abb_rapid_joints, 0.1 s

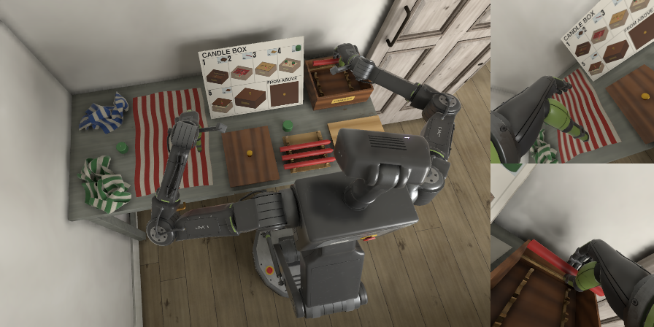R joints 77 42 -87 82 -149 45 -115, 685 -228 956, 35 0 -94, 94 0 35, 15, tips 16 31 124, 21 62 125, 4 61 125, -13 60 122, -28 59 109. L joints 8 72 28 127 76 -97 27, 371 392 1102, 0 0 -100, -100 0 0, 96, tips 15 12 123, 21 -106 124, 4 -106 125, -13 -107 122, -28 -104 102. Torso joints 441. Base. Camera -136 302 2052, 36 -5 -93, -18 -98 -2
T_ROB_R: MoveAbsJ [77.0,41.9,-87.2,81.9,-149.1,45.2,-115.3], vmax, fine, tool0;
T_ROB_R: g_MoveTo 15.5;
T_ROB_R: Set_thumb [15.6,30.8,124.3];
T_ROB_R: Set_index [21.2,61.6,125.3];
T_ROB_R: Set_middle [4.2,61.0,125.2];
T_ROB_R: Set_ring [-12.6,60.3,121.6];
T_ROB_R: Set_little [-27.9,58.6,109.4];
T_ROB_L: MoveAbsJ [7.8,71.7,27.6,127.0,75.6,-97.2,27.4], vmax, fine, tool0;
T_ROB_L: g_MoveTo 96.0;
T_ROB_L: Set_thumb [15.0,12.0,123.1];
T_ROB_L: Set_index [21.1,-105.6,124.2];
T_ROB_L: Set_middle [4.0,-106.2,125.3];
T_ROB_L: Set_ring [-12.6,-106.9,121.5];
T_ROB_L: Set_little [-28.1,-104.4,102.2];
Set_torso [441.3];
Set_base [0.0,0.0,0.0];

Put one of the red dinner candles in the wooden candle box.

T_ROB_R: MoveAbsJ [76.2,41.6,-87.3,81.0,-150.6,43.3,-115.2], vmax, fine, tool0;
T_ROB_R: g_MoveTo 0.4;
T_ROB_R: Set_thumb [14.3,48.0,118.5];
T_ROB_R: Set_index [21.1,53.9,122.1];
T_ROB_R: Set_middle [4.0,55.8,122.5];
T_ROB_R: Set_ring [-12.3,57.9,120.8];
T_ROB_R: Set_little [-27.0,58.1,109.4];
